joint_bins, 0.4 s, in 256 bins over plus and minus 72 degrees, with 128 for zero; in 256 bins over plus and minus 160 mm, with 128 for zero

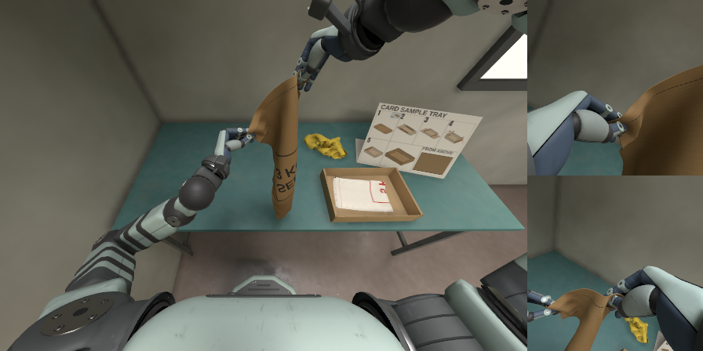R joints 156 34 69 104 57 -22 1, 473 -65 1369, 6 43 -90, 100 0 7, 0, tips 12 44 101, 19 41 105, 2 42 107, -11 38 102. L joints 36 38 132 142 -15 62 -66, 478 33 1229, 50 -85 -14, -86 -48 -18, 0, tips 12 -38 104, 18 -43 106, 3 -38 105, -10 -38 103. Torso joints 826. Base. Head 0 55. Camera 127 2 1548, 57 0 -82, 0 -100 0

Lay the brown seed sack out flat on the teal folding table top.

121 151 133 147 113 141 139 0 128 128 128 128 128 128 128 128 128 128 128 128 165 160 122 131 189 105 211 1 128 128 128 128 128 128 128 128 128 128 128 128 127 128 128 128 128 128
